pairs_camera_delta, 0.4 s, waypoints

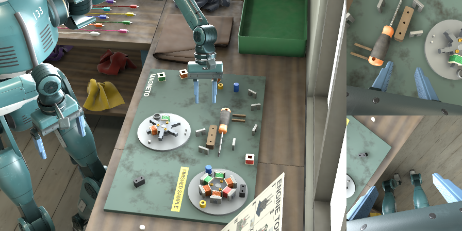R -289 70 1505, 5 74 67, -76 47 -46, 110. L 105 -53 1876, 2 96 28, -100 1 6, 44. Base. Camera 1301, -5 -74 -67

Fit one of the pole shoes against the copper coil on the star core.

R: position x=+0 y=+0 z=+0 | L: position x=+158 y=-6 z=+13 rotation rx=+23.6 ry=-8.2 rz=-7.4 | base forward=+0 left=+0 turn_left=+0.0
